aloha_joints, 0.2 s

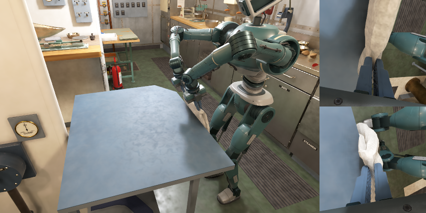R joints 92 28 -111 101 -71 77 -23, 357 -97 925, -37 0 -93, -93 0 37, 8. L joints 110 18 -136 101 -51 59 146, 360 99 924, -36 -1 -93, -93 0 36, 5. Torso joints 445. Base. Camera 820 918 1490, -24 -82 -52, -96 28 0
[1.920, 0.314, -2.367, 1.769, -0.895, 1.025, 2.547, 0.04, 1.604, 0.496, -1.939, 1.766, -1.242, 1.352, -0.409, 0.07, 0.445, 0.000, 0.000, 0.000]

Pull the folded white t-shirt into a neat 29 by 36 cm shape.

[1.793, 0.309, -2.292, 1.565, -0.886, 1.170, 2.451, 0.02, 1.553, 0.435, -1.932, 1.569, -1.193, 1.409, -0.540, 0.07, 0.445, 0.000, 0.000, 0.000]
